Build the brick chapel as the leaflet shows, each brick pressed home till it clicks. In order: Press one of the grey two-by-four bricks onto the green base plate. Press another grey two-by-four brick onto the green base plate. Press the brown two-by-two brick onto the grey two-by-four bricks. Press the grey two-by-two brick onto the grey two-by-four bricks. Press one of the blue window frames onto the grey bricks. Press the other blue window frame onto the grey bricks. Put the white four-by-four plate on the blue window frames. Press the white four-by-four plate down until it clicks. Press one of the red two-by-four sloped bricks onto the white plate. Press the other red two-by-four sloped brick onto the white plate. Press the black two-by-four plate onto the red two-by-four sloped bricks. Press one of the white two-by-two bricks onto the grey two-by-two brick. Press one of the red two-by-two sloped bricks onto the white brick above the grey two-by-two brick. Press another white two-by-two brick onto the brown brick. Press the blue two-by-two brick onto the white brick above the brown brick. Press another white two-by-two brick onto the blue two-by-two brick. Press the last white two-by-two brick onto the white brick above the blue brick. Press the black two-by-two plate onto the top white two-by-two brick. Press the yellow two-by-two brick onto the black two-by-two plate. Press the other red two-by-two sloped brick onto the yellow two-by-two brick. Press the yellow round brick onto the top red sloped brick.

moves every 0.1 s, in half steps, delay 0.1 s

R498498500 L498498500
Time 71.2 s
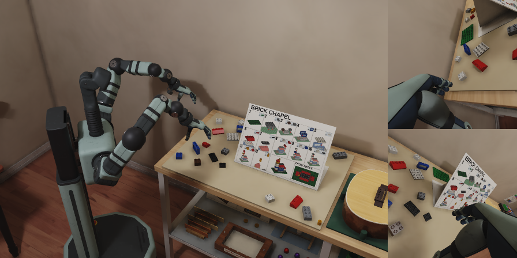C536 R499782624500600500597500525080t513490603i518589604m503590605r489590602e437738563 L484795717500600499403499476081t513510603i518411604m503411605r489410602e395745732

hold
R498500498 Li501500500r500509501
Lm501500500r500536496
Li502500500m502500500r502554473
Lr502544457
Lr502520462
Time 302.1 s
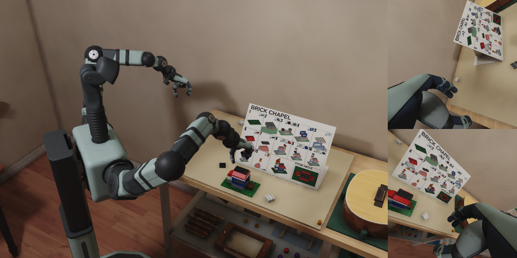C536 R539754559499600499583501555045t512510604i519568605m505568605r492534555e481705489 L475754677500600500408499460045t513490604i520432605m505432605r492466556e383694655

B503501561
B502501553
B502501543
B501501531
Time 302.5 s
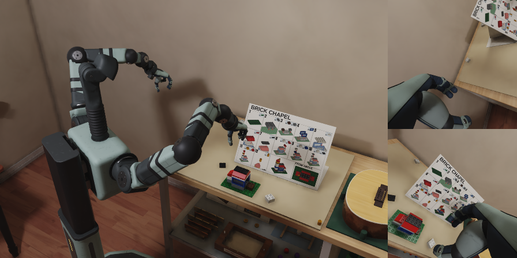C536 R537754584500600499573501568045t512510604i519568605m505568605r492534555e492705505 L455754690500600500416500446045t513490604i520432605m505432605r492466556e368694652

B501501520
hold
hold
hold
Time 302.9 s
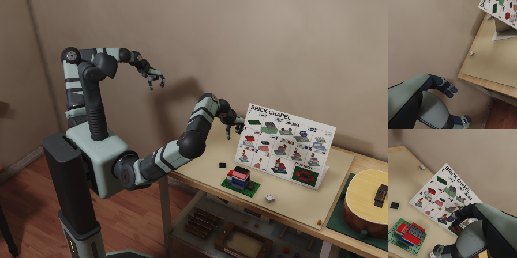C536 R536754589500600499571501571045t512510604i519568605m505568605r492534555e494705509 L450754692500600500418500443045t513490604i520432605m505432605r492466556e365694652

R513520492502504502500 B500500501
R530542486505506505500
R546562479507510505500
R557578472509512507500
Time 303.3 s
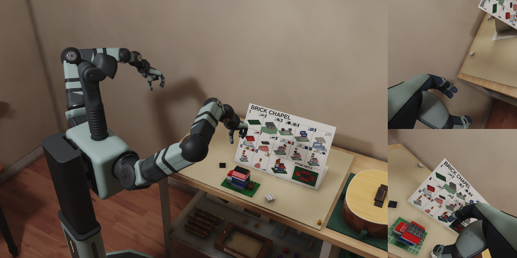C536 R542762587497600502574501568045t512510604i519568605m505568605r492534555e498710507 L449754692500600500418500443045t513490604i520432605m505432605r492466556e365694652

R561584471511512508500
R561584471511514506500
R559582472509514505500
R559582472509514505500
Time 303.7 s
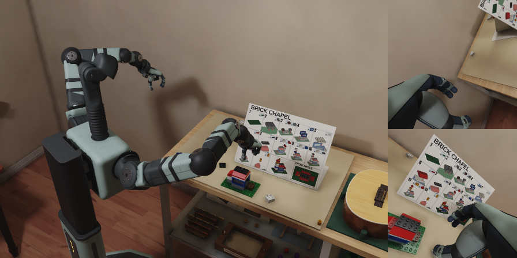C536 R556781581491599511580501560045t512510604i519568605m505568605r492534555e504721504 L450754692500600500418500443045t513490604i520432605m505432605r492466556e364694652

R561582473511514506500
R561582473511512506500
R559582472511512506500
R559582472511514506500
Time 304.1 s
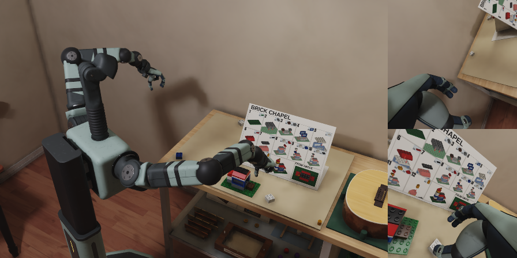C536 R568797577488598518585501553045t512510604i519568605m505568605r492534555e507729504 L450754692500600500418500443045t513490604i520432605m505432605r492466556e364694652

R556584474511514506500
R552580477512512504500
R530560490508508501500
R508536501
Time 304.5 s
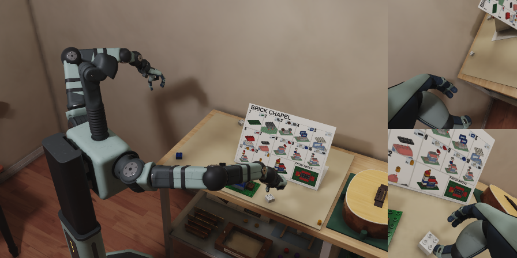C536 R581817572486595528590501544045t512510604i519568605m505568605r492534555e513742509 L450754692499600500418499443045t513490604i520432605m505432605r492466556e364694652

R497512504
hold
R496498499
hold
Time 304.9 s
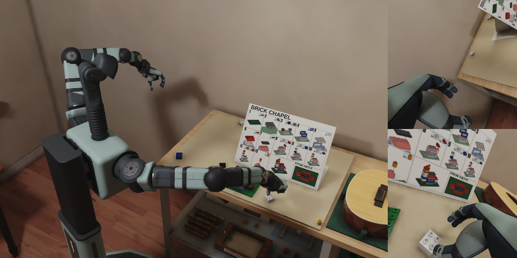C536 R581819572486595528590500544045t512510604i519568605m505568605r492534555e513743510 L450754692500600500418500443045t513490604i520432605m505432605r492466556e364694652

R496502499
R491512503500504500500
R487526504500506500500
R487534506500506498500e505522505
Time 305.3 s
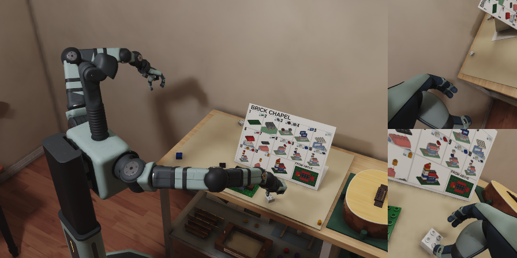C536 R580822573487595528591500542045t512510604i519568605m505568605r492534555e513744510 L450754692500600500418500443045t513490604i520432605m505432605r492466556e364694652

R487538508500504498500e507524509
R491534507e506516515
R495522507e504514513
R495508503
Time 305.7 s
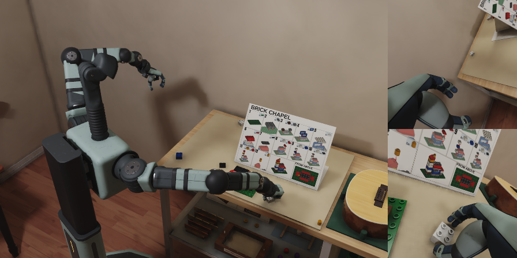C536 R578830575488595528592500540045t512510604i519568605m505568605r492534555e514748511 L450754692499600500418499443045t513490604i520432605m505432605r492466556e364694652

hold
hold
R498498500
Rt500502500i500498500m500498500
Rt500506500i500495500m500495500
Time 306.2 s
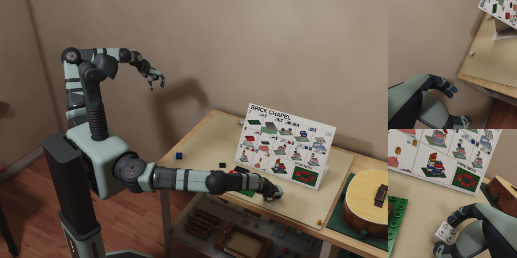C536 R578830575488595529592500540045t512510604i519568605m505568605r492534555e514748511 L450754692500600500418500443045t513490604i520432605m505432605r492466556e364694652

R498496502498502502500
Ri500495500m500495500
R498498500500500500500t500503500i500495500m500495500
Rt500503500i500495500m500495500
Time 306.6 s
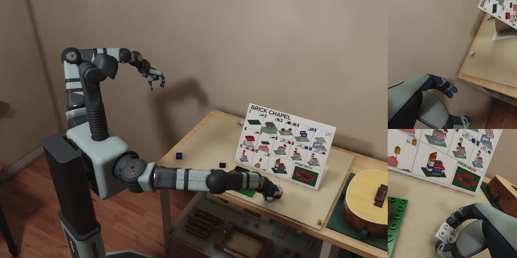C536 R578830575487595528592501539035t513516604i519563605m505563605r492534555e514748512 L450754692500600500418500443045t513490604i520432605m505432605r492466556e364694652

R498496498t500503500i500495500m500495500
R498482498t500499500i500495500m500495500
R496468499500498498500t500504499i500498499m500498499
R491456507500494498500t501517496i499493498m500494497r500501499
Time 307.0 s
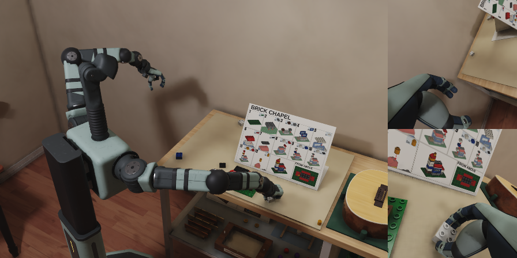C536 R578828575488595528592500540029t512515604i520557606m505557606r492534555e514746511 L450754692499600500418499443045t513490604i520432605m505432605r492466556e364694652

R486452512500488500500t503529491i499489496m500490495r500500497
R479458521500476500500t503531490i499487496m500487495
R472470528500468502500i499485496m500486495r500500498
R471476532500466502500r500500498
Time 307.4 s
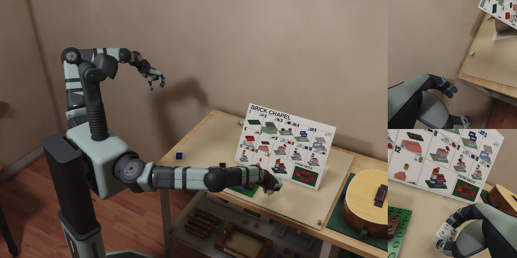C536 R575819578484595526586500552026t513519604i520557605m505558605r492534552e513742510 L450754692500600500418500443045t513490604i520432605m505432605r492466556e364694652

R471476532500466500500t503529489r500500498
R469478532500466500500r500500498
R467476533500466500500
R469478532500464500500t504529489i497485495m498485494r500501498
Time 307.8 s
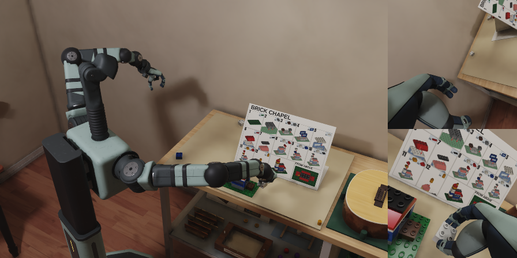C536 R568814585478595521569500572025t512519604i521557605m506558605r492534550e513739514 L450754692499600500418499443045t513490604i520432605m505432605r492466556e364694652

R471486530500466500500
R474508524500478500500
R477526517500488500500r500501498
R484532510
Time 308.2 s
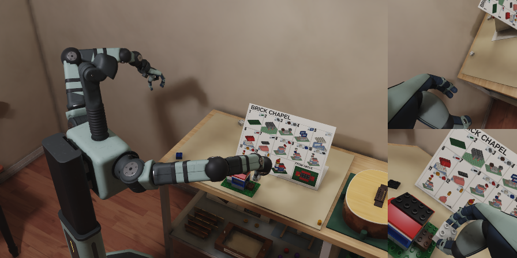C536 R562814591474595516553500585025t513519604i519558605m504557605r492535548e514739518 L450754692500600500418499443045t513490604i520432605m505432605r492466556e364694652

R489526504
R494514501
hold
hold
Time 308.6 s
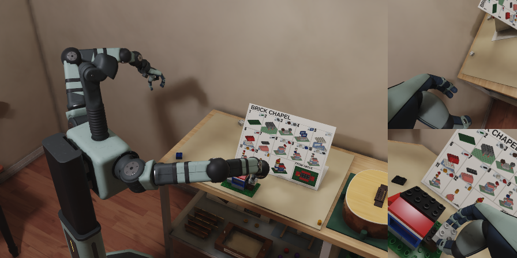C536 R561819592474595515552501585025t513519604i519558605m504557605r492536547e515741519 L450754692500600500418500443045t513490604i520432605m505432605r492466556e364694652

hold
hold
R492504501502494500500
R485510504502490500500t502529489r500501500
R485512504
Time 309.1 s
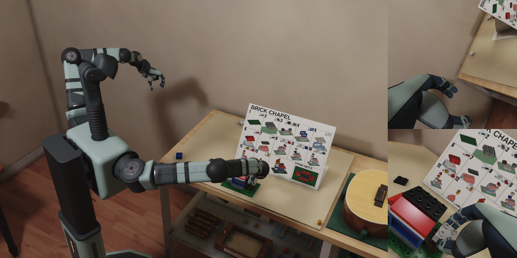C536 R559820592473595515549500587025t513519604i519558605m504557605r492536547e515742519 L450754692500600500418500443045t513490604i520432605m505432605r492466556e364694652

R487510504500498500500
R492508501
R496506499
R498504500
